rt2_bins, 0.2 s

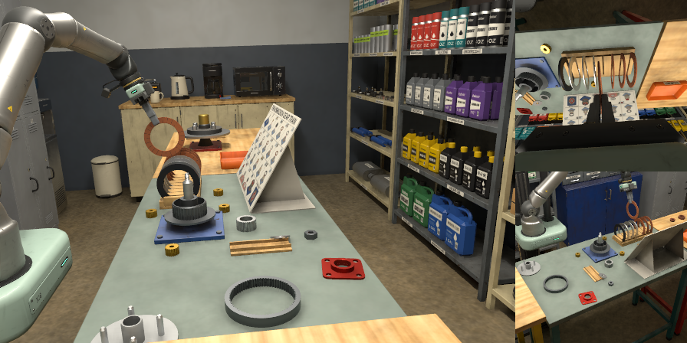R 293 606 1067, 44 0 -90, -2 100 -1, 2. Base. Camera 474 -727 1247, 10 96 -26, 99 -11 -3

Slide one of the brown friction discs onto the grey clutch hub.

0 118 117 147 109 122 137 254 128 128 128
